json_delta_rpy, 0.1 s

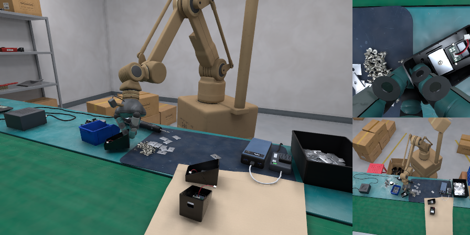R 547 308 57, 14 41 -90, 29 -89 -36, 0, tips 0 -9 119, 10 6 120, -8 5 119. Camera 656 980 342, -37 -87 -32, -92 38 2

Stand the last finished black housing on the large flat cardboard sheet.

{"arm": {"position": {"x": 0.1, "y": 0.1, "z": 11.2}, "middle": {"middle_x": 0.6, "middle_y": -0.6, "middle_z": -1.1}}}
